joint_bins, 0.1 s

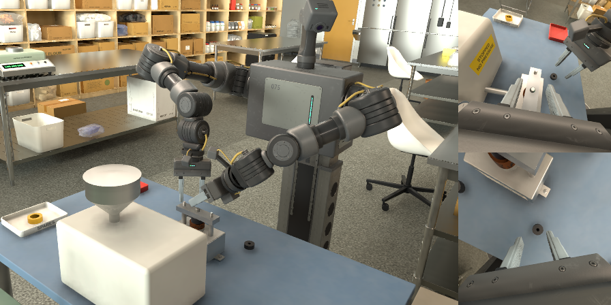R joints 106 18 -116 109 -60 0 -42, 516 -110 922, 14 10 -99, 66 -75 2, 47. L joints 104 21 -124 82 -10 33 -95, 620 11 999, 0 -77 -64, -100 0 0, 48. Torso joints 717. Base. Camera 1436 659 1516, -77 -53 -34, -58 81 5

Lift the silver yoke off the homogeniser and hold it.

129 130 130 135 127 120 143 110 125 126 128 127 129 126 127 112 128 128 128 128
